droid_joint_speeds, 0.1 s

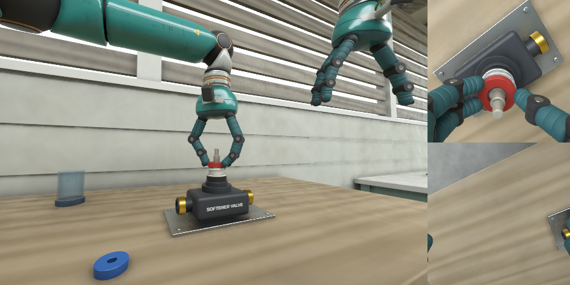R joints 143 85 -87 103 118 -103 -40, 458 -268 1074, 0 0 -100, 0 100 0, 126, tips 0 -75 146, 12 74 147, -12 74 147. L joints 132 35 -84 73 -72 91 139, 540 -22 963, 0 1 -100, 31 95 0, 28, tips 0 23 145, 12 -22 146, -12 -23 146. Torso joints 380. Base. Camera 183 -3 981, 100 -4 5, -4 -100 0

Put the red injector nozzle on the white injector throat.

[0.00, 0.00, 0.00, 0.00, 0.00, 0.00, 0.00, 0.00, 0.000, 0.000, 0.000, 0.000, 0.000, 0.000, 0.000, 0.000, 0.000, 0.00, 0.00, 0.00, 0.00, 0.00, 0.00, 0.00, 0.89, 0.000, 0.021, 0.010, 0.000, -0.016, 0.005, 0.000, -0.023, 0.012, 0.000, 0.000, 0.000, 0.00]
